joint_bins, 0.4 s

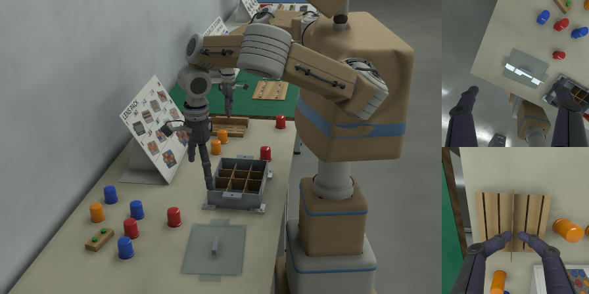R joints 87 68 -125 60 -54 18 10, 313 -630 75, 1 1 -100, 21 98 1, 9, tips 0 -13 146, 0 12 147. L joints 125 28 -121 101 -71 27 -91, 402 247 307, 0 0 -100, 33 -95 0, 126, tips 0 75 146, 0 -74 147. Torso joints 593. Base. Camera 338 1329 933, 1 -89 -46, -100 1 -4

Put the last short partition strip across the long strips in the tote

127 126 127 121 128 132 125 17 128 128 128 128 128 128 128 128 128 128 128 128 128 255 128 128 128 128 128 128 128 128 128 128
